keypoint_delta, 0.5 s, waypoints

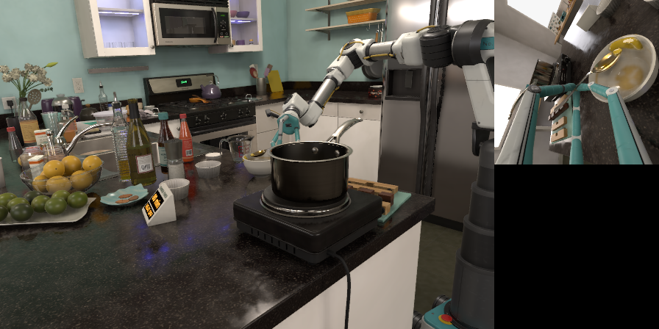R 90 273 1103, -29 34 -90, 15 94 31, 0, tips 0 -8 198, 3 2 199, -4 2 199. Base. Camera 371, -2 28 96, 100 5 0

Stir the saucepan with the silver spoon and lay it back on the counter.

R476497501539505489551534506t500514494i478488489m521489490 B500500500
